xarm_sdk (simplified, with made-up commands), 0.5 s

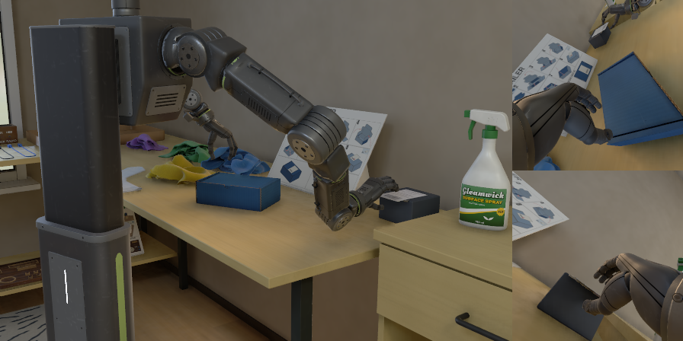R 497 -467 79, 85 -26 -47, 43 -18 88, 41, tips 13 13 104, 18 66 105, 3 66 105, -11 67 102, -23 67 91. L 505 81 130, -1 1 -100, -45 89 1, 40, tips 13 -13 105, 17 -66 106, 3 -66 105, -11 -67 102, -23 -68 92. Base. Camera -928 -1033 478, 81 55 -21, 56 -83 0
right.set_servo_cartesian([496.7, -466.9, 79.2, 118.0, -2.4, 71.9])
right.set_gripper_position(432)
right.move_thumb(12.5, 12.7, 104.4)
right.move_index(17.8, 66.2, 105.3)
right.move_middle(3.3, 66.2, 105.2)
right.move_ring(-10.5, 67.1, 102.4)
right.move_little(-22.8, 67.1, 91.5)
left.set_servo_cartesian([504.6, 80.9, 129.9, 179.4, -0.1, -153.4])
left.set_gripper_position(424)
left.move_thumb(13.0, -12.9, 104.5)
left.move_index(17.5, -65.7, 105.6)
left.move_middle(3.4, -65.6, 105.4)
left.move_ring(-10.8, -66.7, 101.9)
left.move_little(-23.0, -67.8, 92.0)
base.move(0.0, 0.0, 0.0)

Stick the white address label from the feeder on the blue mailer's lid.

right.set_servo_cartesian([514.1, -474.3, 78.5, 118.1, -2.4, 71.8])
right.set_gripper_position(268)
right.move_thumb(12.6, 19.9, 104.4)
right.move_index(17.8, 56.6, 105.3)
right.move_middle(3.3, 56.7, 105.2)
right.move_ring(-10.5, 56.7, 102.4)
right.move_little(-22.8, 57.0, 91.5)
left.set_servo_cartesian([504.8, 80.9, 129.9, 179.5, -0.1, -153.4])
left.set_gripper_position(418)
left.move_thumb(12.9, -12.9, 104.5)
left.move_index(17.3, -65.7, 105.8)
left.move_middle(3.4, -64.8, 105.7)
left.move_ring(-11.0, -66.7, 102.3)
left.move_little(-23.0, -68.0, 91.9)
base.move(-0.1, 0.0, 0.0)
